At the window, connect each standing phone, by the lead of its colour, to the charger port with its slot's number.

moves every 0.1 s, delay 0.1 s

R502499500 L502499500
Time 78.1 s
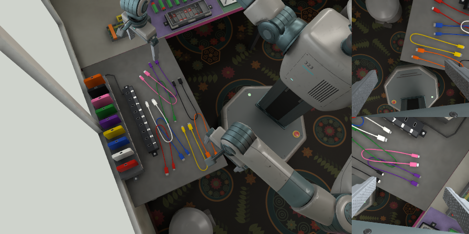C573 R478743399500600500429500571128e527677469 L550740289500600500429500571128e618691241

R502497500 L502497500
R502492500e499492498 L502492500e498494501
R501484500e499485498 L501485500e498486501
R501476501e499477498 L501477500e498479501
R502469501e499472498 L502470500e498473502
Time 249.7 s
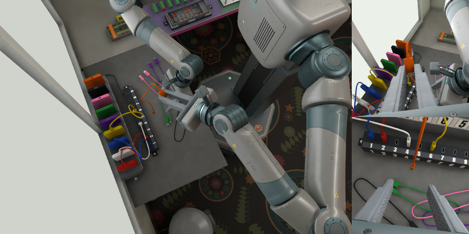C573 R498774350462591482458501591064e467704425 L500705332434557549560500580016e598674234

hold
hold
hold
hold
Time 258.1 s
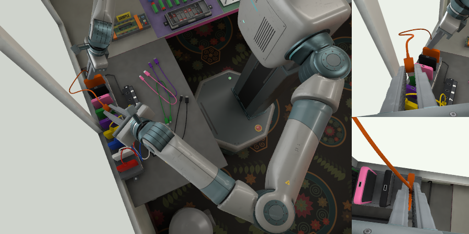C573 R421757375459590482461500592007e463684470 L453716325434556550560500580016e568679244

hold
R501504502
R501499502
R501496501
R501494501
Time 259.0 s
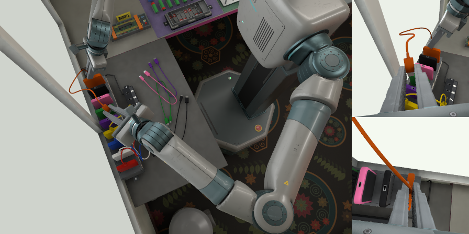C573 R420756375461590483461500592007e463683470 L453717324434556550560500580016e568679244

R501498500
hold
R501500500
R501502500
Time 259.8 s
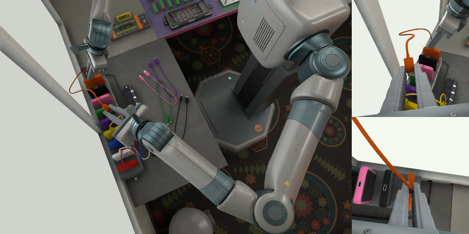C573 R421757375460590483461500592009e463684470 L453717325434556550560500580016e568679244

L501499501
hold
R504494502 L505503505
R510485504 L512512512
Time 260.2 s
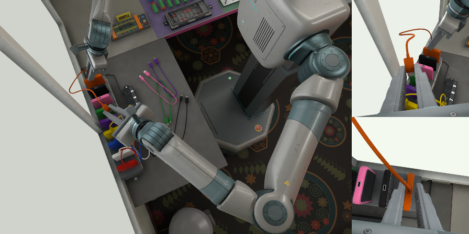C573 R420758375461590483461500592019e463684470 L453717325434556550560500580016e568679244

R521478509500500500503 L522523521
R536477516e503488518 L531533530
R549481523500499500503e505489526 L536539536
R558485526498498499500e507492529 L538542539
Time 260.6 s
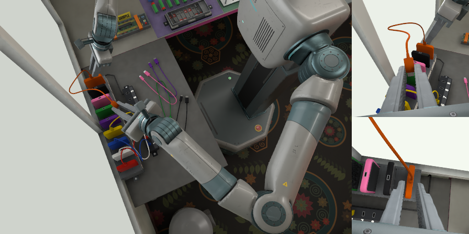C573 R428751378461590483461500592025e464682473 L460725331434556549560500580016e570683243

R560492525496495497500 L538544540
R558499521492491494500 L535544541
R551503516489488491500 L529544544
R545507512487486489500 L523545547
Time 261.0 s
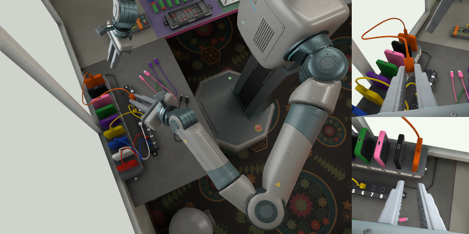C573 R447749386465590475455507589025e467680485 L472740344434556549560500580016e571698245

R539509509486484488500 L516545550
R536509507485484488500e523507544 L511545552
R535509506485484488500e523507540 L508545552
R536508507485484488500 L507544552
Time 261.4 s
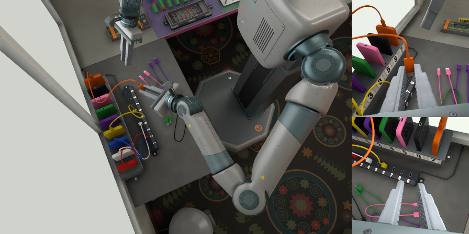C573 R462752389485587454441530575025e476684504 L477757363434556550560500580016e566720257

R537508507486484487500 L506541547
R536508507486485487500 L505532538
R536511504487486488500 L504522526
R535516500489489489500
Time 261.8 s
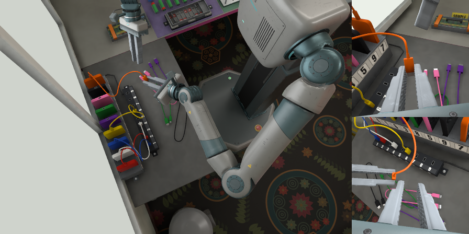C573 R472755391504580441435547560025e482687512 L479768376434556549560500580016e563732266

R532521496492492492500 L502504505
R525523493496495495500
R517519493
R510511495
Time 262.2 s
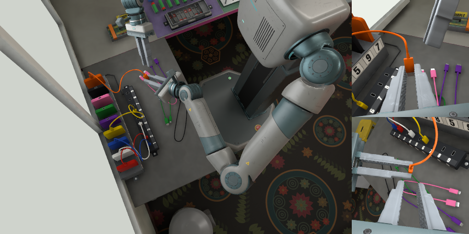C573 R482763389517574435435558549025e485693515 L479770378434556549560500580016e563736269

hold
hold
hold
hold
hold
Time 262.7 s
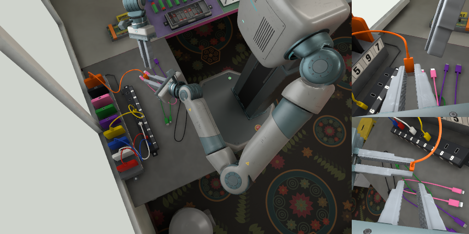C573 R483764389517574435435558549025e485693514 L479770378434556550560500580016e563736269

R501499499
R501499498 L501499499
L501499498
R501499498
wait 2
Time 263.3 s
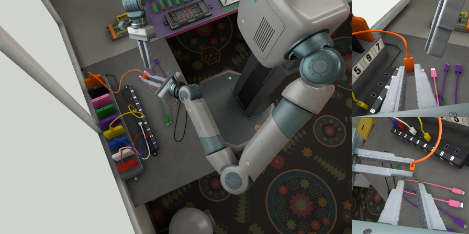C573 R483764388517574435435558549025e484693514 L479770378434556550560500580016e563736269

hold
R498500493
R494500486
R491501480500500501500
R490501479e486501478
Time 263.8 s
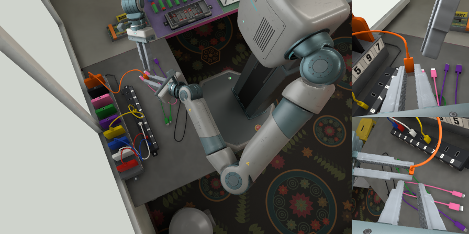C573 R481765385517574435435558549025e482694510 L479770378434556549560500580016e563736269

R490501479e487502479
R491500482 L502499500
R494500488
hold
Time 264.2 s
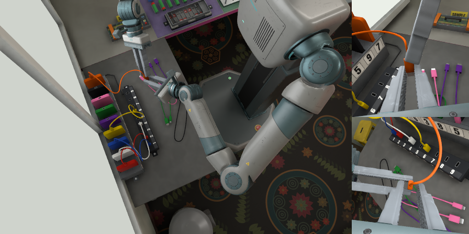C573 R477765379517574435434558549025e478695505 L479770378434556549560500580016e563736269

hold
R501499499500500500475
hold
hold
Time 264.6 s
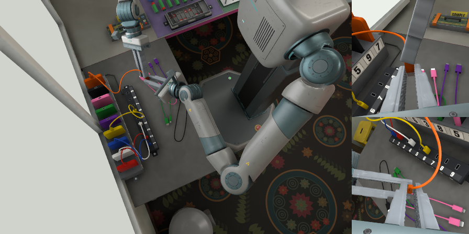C573 R477765378517574435434558549008e478695504 L479770378434556549560500580016e563736269

hold
L501499500500500500514
hold
hold
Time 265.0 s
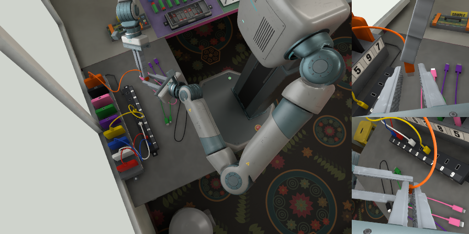C573 R477765378517574435434558549008e478695504 L479770378434556549560500580030e563736269

hold
L503498498
L510492493
L519484485e511487482
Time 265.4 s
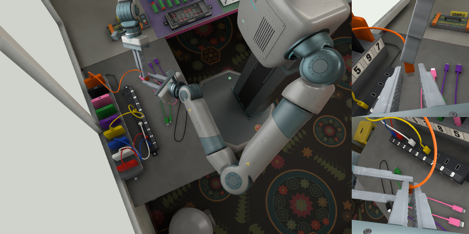C573 R477765378517574435434558549008e478695504 L479770377434557549560500580030e563736269

L528478473e521478470
R502499499501501501500 L533475461500501500504e531470460
R500503494504504504500 L531480449500502500500
R497507489507508507500 L525486441500503500503
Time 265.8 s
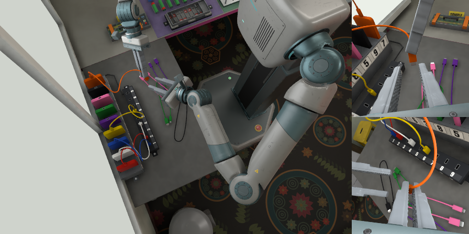C573 R477766378515575435434556550008e478695503 L489763366434557550560500580034e573727257

R494510483510511510500 L520491437500503500500
R493511481512513512500 L517494435500503499503
R492511480513514513500 L516495434500503499500
R491510480513515513500 L515495434500503500503e544442469
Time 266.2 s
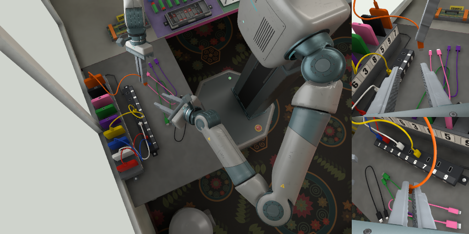C573 R475770372498584445436541565008e472697493 L495761344436557552563500577039e589712243

R491510481513516512500 L516496435500504500500e540439474
R492509481513516512500 L515496438
R492510482513516512500 L513496447500502499500
R492510482513515511500 L509496459500502500500
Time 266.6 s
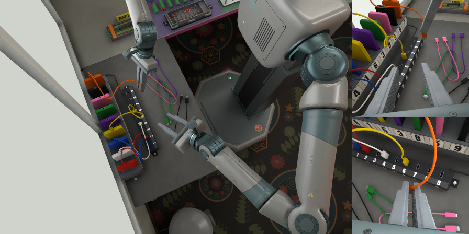C573 R472773367480589458444524579008e468700479 L499760325438557554566500575042e600697236

R490511482514515510500e492507432 L505497475
R487513482513514510500e495504433
R483514483511511508500e498504446
R480514486507507505500 L501499501
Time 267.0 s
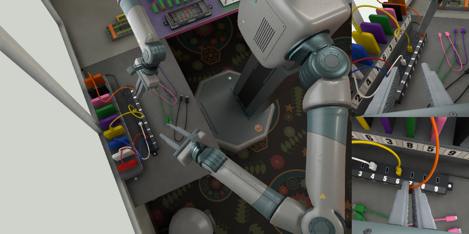C573 R468777360465591477456506590008e465703458 L500759316439557555567500574042e604686234

R479513489503504502500
R481512492
R487507495 L501499503
R494503498
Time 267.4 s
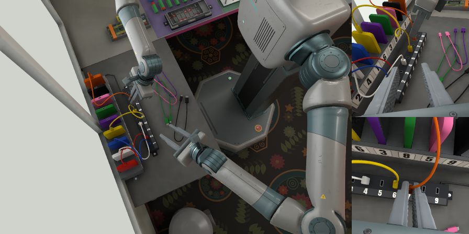C573 R460782356461591483461500592008e465705448 L500759316439557555567500574042e604685233

hold
hold
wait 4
R500499503 L500499504
L500499505
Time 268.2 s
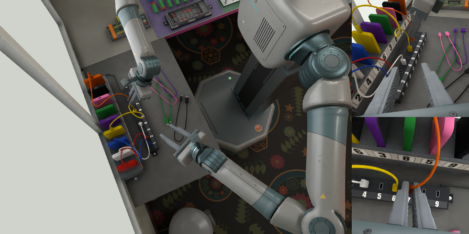C573 R460782356461591483461500592008e465706448 L500759316439557555567500574042e604685234

R500499503
hold
hold
hold
R501507501501500500500
